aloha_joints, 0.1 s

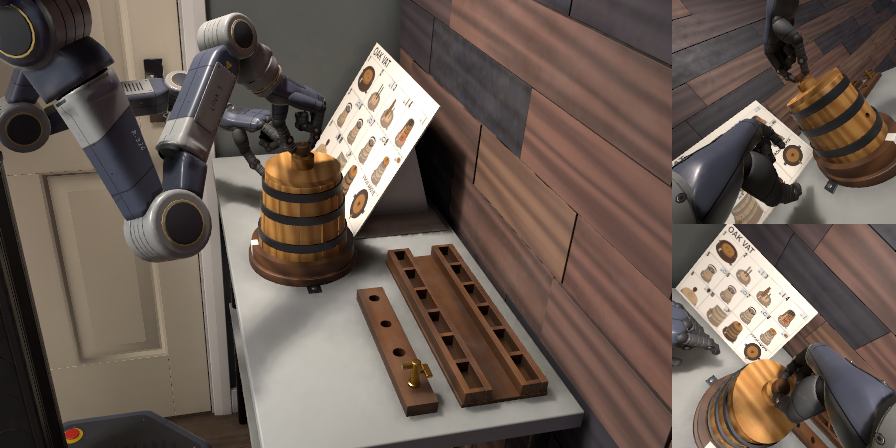R joints 26 33 -65 118 10 -94 35, 439 -40 218, 7 3 -100, 96 26 8, 9, tips 14 31 123, 15 66 124, 6 45 63, -10 43 56, -22 42 51. L joints 24 -22 -9 110 65 -52 -78, 414 109 117, 47 -33 -82, -67 47 -58, 37, tips 15 -11 125, 15 -83 125, 6 -43 74, -10 -40 66, -22 -39 60. Torso joints 708. Base. Camera 236 -1140 703, 21 84 -50, 97 -22 3
[0.421, -0.383, -0.155, 1.920, 1.141, -0.911, -1.360, 0.38, 0.015, -0.011, 0.125, 0.015, -0.083, 0.125, 0.006, -0.043, 0.074, -0.010, -0.040, 0.066, -0.022, -0.039, 0.060, 0.453, 0.570, -1.127, 2.057, 0.181, -1.637, 0.603, 0.09, 0.014, 0.031, 0.123, 0.015, 0.066, 0.124, 0.006, 0.045, 0.063, -0.010, 0.043, 0.056, -0.022, 0.042, 0.051, 0.708, 0.000, 0.000, 0.000]

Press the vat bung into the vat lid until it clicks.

[0.421, -0.379, -0.157, 1.918, 1.137, -0.911, -1.355, 0.39, 0.015, -0.011, 0.125, 0.015, -0.083, 0.125, 0.006, -0.043, 0.075, -0.010, -0.040, 0.066, -0.020, -0.039, 0.060, 0.471, 0.543, -1.144, 2.035, 0.170, -1.607, 0.589, 0.00, 0.020, 0.072, 0.101, 0.024, 0.024, 0.101, 0.006, 0.045, 0.063, -0.011, 0.043, 0.056, -0.022, 0.042, 0.051, 0.708, 0.000, 0.000, 0.000]
